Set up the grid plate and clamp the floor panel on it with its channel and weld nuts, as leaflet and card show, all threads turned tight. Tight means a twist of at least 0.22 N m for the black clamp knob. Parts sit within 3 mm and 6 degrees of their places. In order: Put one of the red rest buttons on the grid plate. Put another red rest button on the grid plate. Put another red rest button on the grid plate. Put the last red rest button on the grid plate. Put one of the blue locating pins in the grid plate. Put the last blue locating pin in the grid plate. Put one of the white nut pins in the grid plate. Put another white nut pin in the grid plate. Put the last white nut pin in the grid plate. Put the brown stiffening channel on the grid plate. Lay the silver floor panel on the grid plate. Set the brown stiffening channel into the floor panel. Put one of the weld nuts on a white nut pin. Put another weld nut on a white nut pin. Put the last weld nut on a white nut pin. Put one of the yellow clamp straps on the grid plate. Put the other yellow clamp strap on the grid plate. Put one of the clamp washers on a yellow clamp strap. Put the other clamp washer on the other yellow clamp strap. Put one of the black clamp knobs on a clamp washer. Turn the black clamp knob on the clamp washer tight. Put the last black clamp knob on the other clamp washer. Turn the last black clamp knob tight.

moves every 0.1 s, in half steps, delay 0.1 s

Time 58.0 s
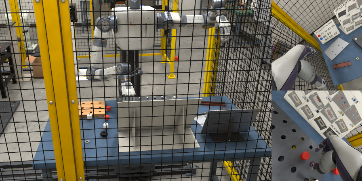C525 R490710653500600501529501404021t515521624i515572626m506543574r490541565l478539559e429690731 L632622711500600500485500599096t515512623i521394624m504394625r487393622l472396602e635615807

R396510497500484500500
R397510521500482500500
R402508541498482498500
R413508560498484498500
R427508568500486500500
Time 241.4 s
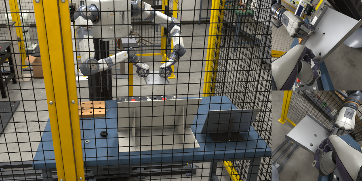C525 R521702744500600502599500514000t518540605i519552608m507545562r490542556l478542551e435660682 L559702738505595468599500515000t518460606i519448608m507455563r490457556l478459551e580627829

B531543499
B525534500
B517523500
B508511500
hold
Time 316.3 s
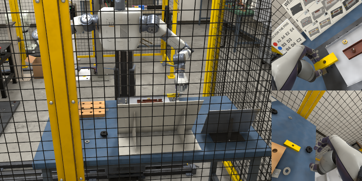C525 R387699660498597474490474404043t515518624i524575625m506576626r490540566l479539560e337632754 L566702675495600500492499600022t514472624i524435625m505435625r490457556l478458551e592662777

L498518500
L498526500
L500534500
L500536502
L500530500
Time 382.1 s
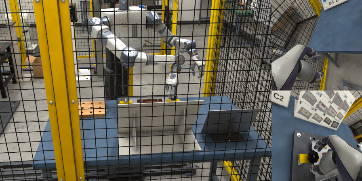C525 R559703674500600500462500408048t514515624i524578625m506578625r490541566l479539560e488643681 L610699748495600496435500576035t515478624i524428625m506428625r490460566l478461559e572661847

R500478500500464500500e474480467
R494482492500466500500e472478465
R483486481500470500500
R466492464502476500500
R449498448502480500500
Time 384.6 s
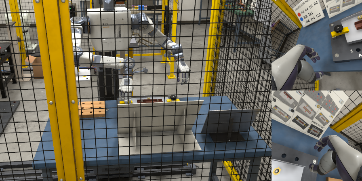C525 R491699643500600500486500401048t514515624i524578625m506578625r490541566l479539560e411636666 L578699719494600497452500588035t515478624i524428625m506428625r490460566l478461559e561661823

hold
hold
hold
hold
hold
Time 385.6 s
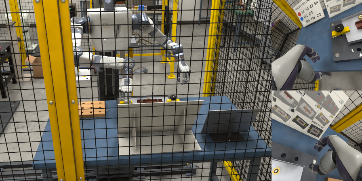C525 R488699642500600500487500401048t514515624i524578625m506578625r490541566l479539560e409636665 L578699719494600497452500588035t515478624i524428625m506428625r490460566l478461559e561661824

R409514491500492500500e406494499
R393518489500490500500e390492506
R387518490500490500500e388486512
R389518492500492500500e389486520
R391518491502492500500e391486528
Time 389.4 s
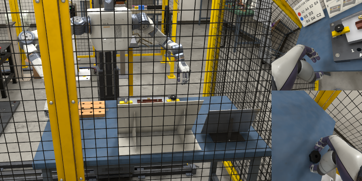C525 R382724633500600500515500401048t514515624i524578625m506578625r490541566l479539560e333623701 L578699719494600497452500588035t515478624i524428625m506428625r490460566l478461559e561661824

hold
Rt501505500i500495500m500495500
hold
Rm500495500
Rt500504500i500496500m500495500
Ri500496500m500495500
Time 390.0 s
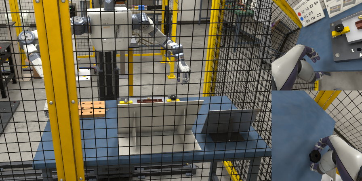C525 R382725633500600500515500401038t515520624i524573625m506573625r490541566l479539560e333623701 L578699719494600497452500588035t515478624i524428625m506428625r490460566l478461559e561661824

Rt499500500m500499500
Rt500501500i500501500m500499499
Rt501512498i499497499m500495498r500500499l500500499
Rt502523494i499492498m499489496r500500497l500500497
Rt503529491i498487497m499486495
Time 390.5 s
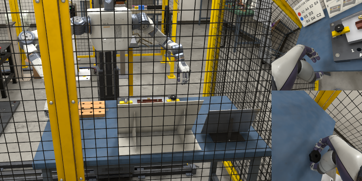C525 R382725633500600500515500401034t515522624i524571625m506571625r490541565l479539559e333623701 L578699719494600497452500588035t515478624i524428625m506428625r490460566l478461559e561661824

R500492500t502527492r500500497
R502478502i498485497m500485495r500500497l501501498
R512466505l501501498
R527466511500498500500r500500497l501501498
R545470514500496500500t502527492l500500498
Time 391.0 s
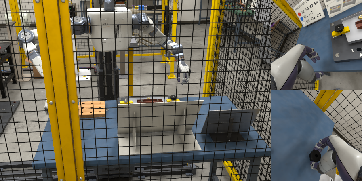C525 R384719634500600500516500401033t515522624i524570625m506571625r490541560l479540555e331621702 L578699719494600497452500588035t515478624i524428625m506428625r490460566l478461559e561661824

R559478519500494500500i498487496r500501497l500500498
R577482524500492500500e515504477
R590482532500490500500r500501498l500501498e520504469
R602480535500488500500
R604480537502490500500r499501498l500501498
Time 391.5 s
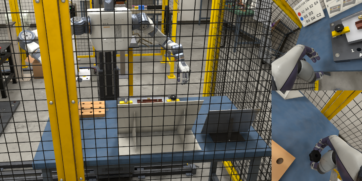C525 R404714640500600500523500403033t515522624i523570625m506571625r490542557l479541552e335622697 L578699719494600497452500588035t515478624i524428625m506428625r490460566l478461559e561661824

R606480537502490500500
R604478535500490500500
R604478537500488500500e550520451
R604478537500488500500e557516447
R604480535500488500500e565518447
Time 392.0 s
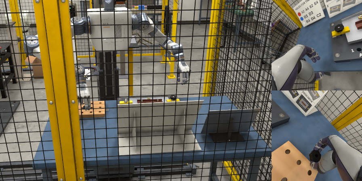C525 R428709649500600500531500405033t515522624i523570625m506571625r490542556l478542551e344626688 L578699719494600497452500588035t515478624i524428625m506428625r490460566l478461559e561661824

R606480535500490500500e573520446
R604478535500490500500e578520450
R604478535500490500500e584518452
R604478537500488500500e588520458
R604478537500488500500e592516461
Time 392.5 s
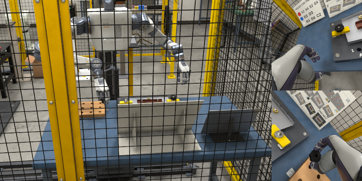C525 R458703659500600500541500409033t515522624i523570625m506571625r490542556l478542551e368632672 L578699719494600497452500588035t515478624i524428625m506428625r490460566l478461559e561661824

R602480535500490498500e594512467
R600480535500490498500e597512473
R586484530500492500500e583508480
R565488523500492500500
R543498514
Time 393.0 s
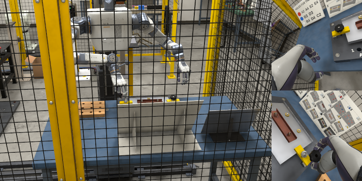C525 R481698667500600500548500413033t515522624i523570625m506571625r490542556l478542551e390635666 L578699719494600497452500588035t515478624i524428625m506428625r490460566l478461559e561661824

R524510509
R510514503500498500500
R504510502
hold
hold
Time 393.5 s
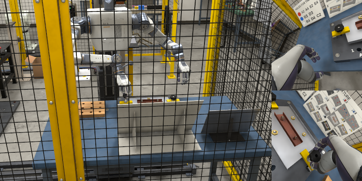C525 R485700668500600500550500413033t515522624i523570625m506571625r490542556l478542551e393636666 L578699719494600497452500588035t515478624i524428625m506428625r490460566l478461559e561661824

hold
R498504500
R498508502
R498512502
R500514502t501527492i499487497m500486496r500501500
R500516500
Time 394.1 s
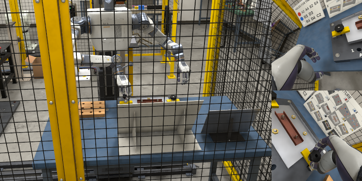C525 R484702669500600500550500413033t515522624i523570625m506571625r490542556l478542551e393637666 L578699719494600497452500588035t515478624i524428625m506428625r490460566l478461559e561661824

R500516500500506500500
R500510500500528500500e526516503
R502504500500556500500e548530508
R502502500500580502500
R502502500500594502500e577550522
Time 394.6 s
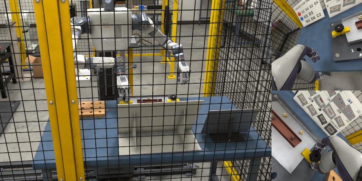C525 R485705669500600500518500402033t513523624i524570625m507571626r490543556l478542551e401644668 L578699719494600497452500588035t515478624i524428625m506428625r490460566l478461559e561661824

R500502500500590500500
R500500500500574500500
R500500500500544502500t505527492m499485495
hold
Rt504519495i498491497m499489496
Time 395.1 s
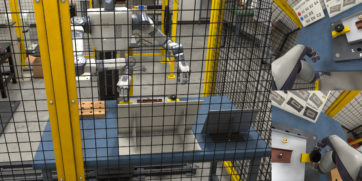C525 R485705668499600500465500406033t514523624i524570625m506571626r490543556l478542551e414653673 L578699719494600497452500588035t515478624i524428625m506428625r490460566l478461559e561661824

R500500502502500500500i498491498
Rm500490497
hold
Rt502515497i499492499m500491498
Rt501505499i500497499m500497499
Rt500499500i500501500m500501500
Rt500497500i500503500m500503500
Rt500495500i500505500m500505500
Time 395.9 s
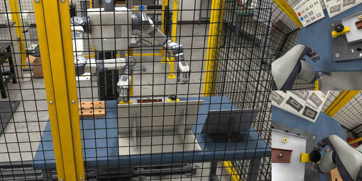C525 R485705669499600501465500406036t515521624i524572625m506573626r490543556l478542551e414653673 L578699719494600497452500588035t515478624i524428625m506428625r490460566l478461559e561661824

R500502500t500493500i499507500m500506499r500498503l500499504
Rt500495500r500497504l500499503
Ri500502500m500502500r500499505l501498506
R502498494r500499503l500499503
R513496473498492498500t501500500l500500503e501482490
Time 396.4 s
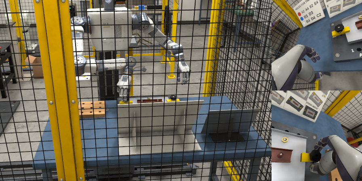C525 R485705669499600501465500406049t514515624i524579625m506579625r490541561l478540556e414653673 L578699719494600497452500588035t515478624i524428625m506428625r490460566l478461559e561661824

R522496451498486498500r500500502l500500502
R513498439500482500500r500500502
R495500444500482500500r500500502
R472500457500482500500t499505500r500500502l501500501
R455500476500482500500t497507500r500500502
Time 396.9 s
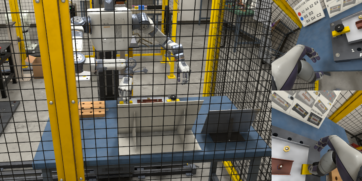C525 R488704658500600500476500403053t518510624i524578625m506579626r490540563l478540558e412648670 L578699719494600497452500588035t515478624i524428625m506428625r490460566l478461559e561661824

R448502503500480500500t492506500r500500502e437486491
R455504530500480500500t489501500l500499501e448492497
R479504551500478500500t490495500e472500501
R507504558500478500500t494491501e498504502
R534504546500480500500t498490501
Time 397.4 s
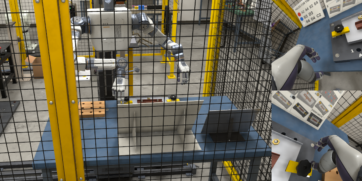C525 R479704661500600500494500400040t511523623i524578625m506579626r490540566l478539560e400646669 L577699719494600497452500588035t515478624i524428625m506428625r490460566l478461559e561661824

R553502527500482500500t501490501
R556500501500482500500t505493501
R551500477500482500500t508498501
R532500456500482500500t509503500
R507500448500482500500t507507500e483476489
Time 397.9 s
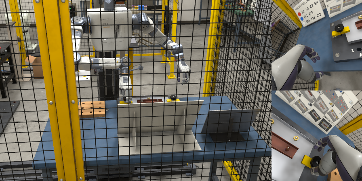C525 R489705664500600500510500400057t510506624i524578625m506579626r490540566l478539560e407645669 L578699719494600497452500588035t515478624i524428625m506428625r490460566l478461559e561661824

R480500453500482500500t503510500
R458500468498480500500t498511499
R448502495500480500500t493508499
R449506523500480500500t491501500
R470506546500480500500t490494501
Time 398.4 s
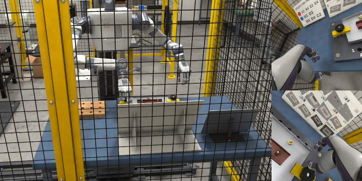C525 R485704655500600500527500404038t521526623i524578625m506579626r490540566l478539560e395640667 L578699718494600497452499588035t515478624i524428625m506428625r490460566l478461559e561661824

R495506558500480500500t492489502e488502503
R527504555500480500500t497486502e516502499
R546502542500480500500t502487501e536500496
R559502517502480500500t507492501
R556500489502482500500t509499501
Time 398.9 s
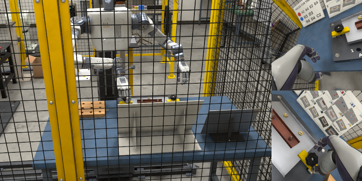C525 R487705666500600500543500410054t507510624i524578625m506579626r490540566l478539560e399641667 L578699719494600497452500588035t515478624i524428625m506428625r490460566l478461559e561661824

R538500464500482500500t508504501
R516500451500482498500t506508500
R487500451500482498500t502511500
R464502462498482500500t496511499
R449502485498482500500t493506500
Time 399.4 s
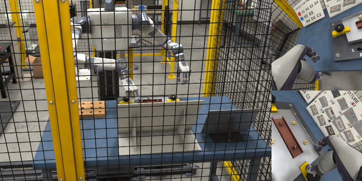C525 R494705658500600500557500418048t526516624i524578625m506579626r490540566l478539560e397637666 L578699719494600497452500588035t515478624i524428625m506428625r490460566l478461559e561661824

R447506513500480500500t491499500e442484503
R460506542502480500500t490492501e458492504
R483506559502480500500t492487501e480500503
R513504561500480500500t497485502e508506500
R539502550500480500500t503487501
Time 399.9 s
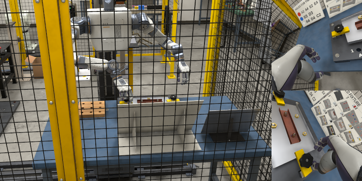C525 R485705663500600500570500429044t507519623i524578625m506579626r490540566l478539560e389635666 L577699718494600497452500588035t515478624i524428625m506428625r490460566l478461559e561661824

R553502525500480500500t507494501
R556502501500480500500t509500501
R543500474500482500500t508506501
R526500457500482500500t504511501
R497500450500482500500t499513500
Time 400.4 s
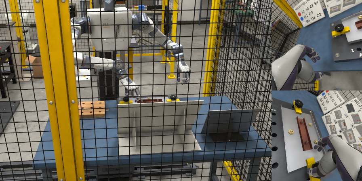C525 R496706666500600500581500442060t521504624i524578625m506579626r490540566l478539560e397634664 L578699719494600497452500588035t515478624i524428625m506428625r490460566l478461559e562661824

R472502453500482500500t494513500e470470496
R451504472500480500500t488507500e454470498
R442504501500480500500t489497500e448478503
R452506532500480500500t490492500e456490504
R469506556500480500500t494487501e472500505
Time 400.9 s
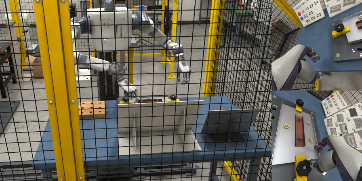C525 R489705660500600500589500455035t514528623i524578625m506579626r490540566l478539560e388628664 L578699718494600497452499588035t515478624i524428625m506428625r490460566l478461559e561661824

R496504574500480500500t499485501e496506502
R520502579502480500500t506486502
R551502556502480500500
R571500514500482500500t509499501
R567502471500482502500t504504500
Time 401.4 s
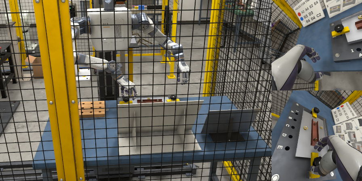C525 R493706674500600500596500472054t512510624i524578625m506579626r490540566l478539560e395629663 L578699719494600497452500588035t515478624i524428625m506428625r490460566l478461559e561661824

R543502444502482502500
R503500432502482500500t500504500
R467498436500482498500e490446493
R438498461498482498500
R426498494500482498500
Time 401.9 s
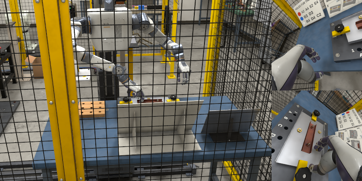C525 R496706660500600500599500488049t515515624i524578625m506579626r490540566l478539560e399617661 L578699719494600497452500588035t515478624i524428625m506428625r490460566l478461559e561661824

R436502535500482500500
R457504558500482500500
R480504547
R493502518
hold
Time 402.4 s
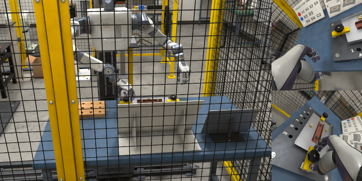C525 R484706668501600499600499501049t515515624i524578625m506579626r490540566l478539560e389616662 L578699719494600497452500588035t515478624i524428625m506428625r490460566l478461559e561661824

hold
R500500500t500505500i500495500m500495500
R500500500500498500500
Ri500495500m500494500
Rt500504500i500495500m500494500
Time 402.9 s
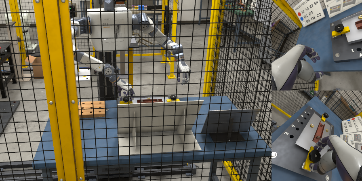C525 R484706668500600500600500501041t515519624i524574625m506574626r490540566l478539560e390616662 L578699719494600497452500588035t515478624i524428625m506428625r490460566l478461559e561661824

Rt500504500i500495500m500494500
Rt500504500i500495500m500494500
Rt500506499i499497500m500497499
Rt502519495i498492498m500491496r500500498l501501498
Rt503531490i498486496m499486494r500500497
Rt504533488i498484495m499484493l501501497
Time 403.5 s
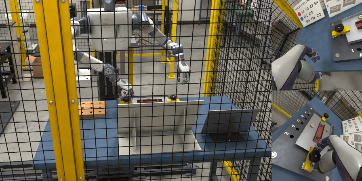C525 R484706668500600500600500502033t515522624i524570625m506570625r490540564l479539558e390616662 L578699719494600497452500588035t515478624i524428625m506428625r490460566l478461559e561661824

R500500502500504500500t504534488i498482494m499483493r500500497l501500497
R500500502500524502500i498482495r500500497
R500500502502548502500l500500498
R500500502500570500500r500500497l500500498
R498500500500586500500
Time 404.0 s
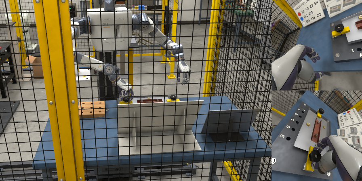C525 R484706668499600501596501473031t511523624i525569625m506569625r490540560l479540555e385627665 L578699719494600497452500588035t515478624i524428625m506428625r490460566l478461559e561661824

R498500498498594498500t509534488r500501497l500501498
R500500500498596500500
R500500500498594500500e549564516
R500500500500594500500t509533488m500482493r500501498l500501498
R500500500500594500500e573550514
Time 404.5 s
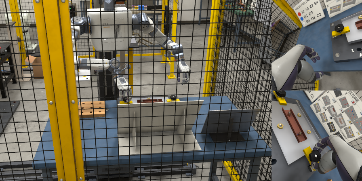C525 R484706668500600500547500412031t512523624i525569625m506569625r490541557l478541552e392646670 L578699719494600497452500588035t515478624i524428625m506428625r490460566l478461559e561661824

R500500500500596502500
R500500500500594502500t510534488r499502499
R500500502500592502500e578546530
R500500502498584502500
R500500502500572502500t512534488i496483495e564496505
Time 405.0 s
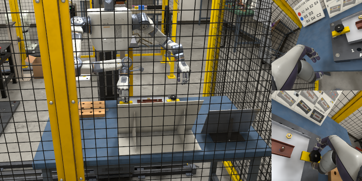C525 R485706668500600500469500405031t509523624i526568625m507570625r490543556l478542551e411658676 L578699719494600497452500588035t515478624i524428625m506428625r490460566l478461559e561661824

R498500502500544500500e541472486
R496498502500520502500t519534488m498480493
Rt523534488
hold
R496500502502506500500t524535487m497479492
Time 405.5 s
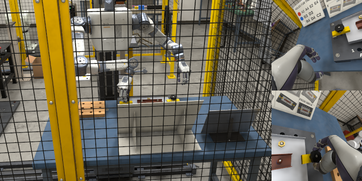C525 R485706668500600500453500412031t505524623i526568625m508571626r490543556l478541551e416654674 L578699719494600497452499588035t515478624i524428625m506428625r490460566l478461559e561661824

R496500502502526500500e523470487
R496500502500548500500t524535486i495483494e543446478
R494500502500544502500t520534486m497478491e537456484
hold
hold
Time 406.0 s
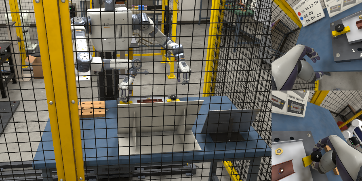C525 R486706667501600499435499424030t512524624i525566625m507572626r490543556l478542551e422647671 L578699718494600497452499588035t515478624i524428625m506428625r490460566l478461559e561661824

Ri496486495
Rt514528491i497489496m498481493
Rt507511498i499496499m499493498
Rt500499500i500501500m500501500
Rt501497500i500503500m500503500
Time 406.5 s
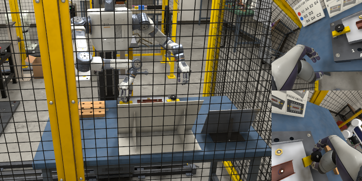C525 R486706667501600499435500424031t511523624i525566625m507573626r490543556l478541551e422646671 L578699718494600497452499588035t515478624i524428625m506428625r490460566l478461559e561661824

Rt501496500i499505500m500504500
Rt502491500i500510500m500509499r500499502l500499501
Rt502491500i499510500m499505499r500498506l501498505
Rt502495500i498508500m499501499r500498504l500499504
R500500500502498500500t501500500i498502500r500499507l501499503
